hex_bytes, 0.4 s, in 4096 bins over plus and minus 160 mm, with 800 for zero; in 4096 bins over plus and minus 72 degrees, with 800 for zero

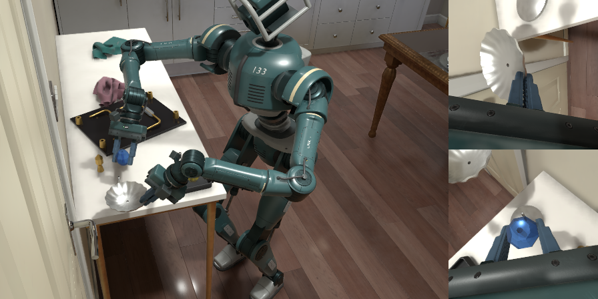R -288 944 1177, -15 79 -60, -97 1 24, 42. L -189 940 990, -66 74 8, 74 67 -9, 4. Base. Camera 1066, 3 60 80, 100 -4 0

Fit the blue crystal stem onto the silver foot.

93C803929800800800AF5800800800800800800FFF800800800
